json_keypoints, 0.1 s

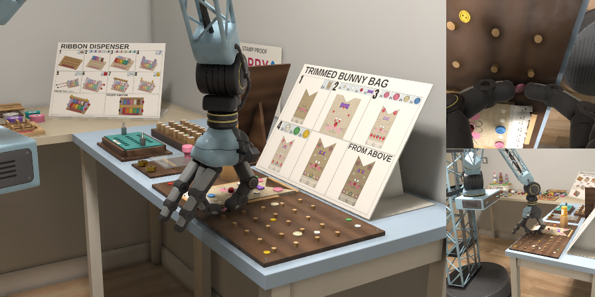R 520 -184 9, 1 1 -100, -99 12 -1, 11, tips 0 -19 158, 30 117 164, 0 15 160, -30 117 164. Base. Camera -202 -1001 426, 64 72 -26, 75 -66 0
{"arm": {"points": [518.7, -184.3, 129.1, 534.9, -185.4, 9.2, 504.5, -181.7, 9.0], "thumb": [0.0, -19.1, 157.6], "index": [30.3, 116.5, 163.6], "middle": [0.0, 14.9, 160.0], "ring": [-30.3, 116.7, 163.6]}, "base": [0.0, 0.0, 0.000]}

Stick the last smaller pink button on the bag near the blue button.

{"arm": {"points": [518.8, -184.4, 127.0, 533.6, -185.3, 7.1, 505.9, -181.9, 6.9], "thumb": [0.0, -18.2, 157.5], "index": [30.3, 116.7, 163.2], "middle": [0.0, 13.7, 159.3], "ring": [-30.3, 116.8, 163.2]}, "base": [-0.2, 0.0, 0.000]}
